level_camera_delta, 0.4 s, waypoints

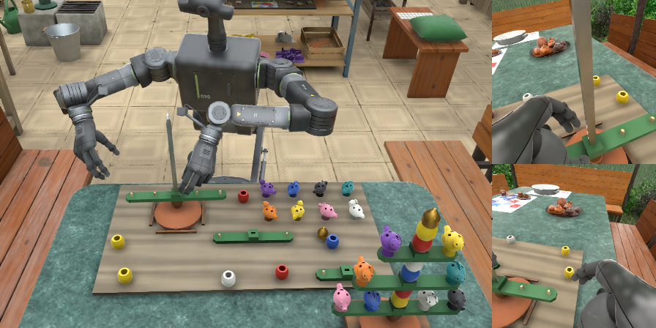R -383 823 1022, 52 85 -6, -10 -1 -99, 91, tips 15 -7 124, 24 97 126, 6 101 125, -10 40 66, -21 39 60. L -164 861 982, -46 89 -4, -5 1 100, 41, tips 15 -19 124, 24 -75 125, 7 -75 125, -10 -41 65, -21 -39 58. Base. Camera 999, 1 63 78, 100 -2 0

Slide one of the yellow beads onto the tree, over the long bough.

R500530410497533496465t500520500i500487500m500481500r499500500l500500500 L590480500493513490501t500500500i500500500m500500500r500500500l500500501 B500500500
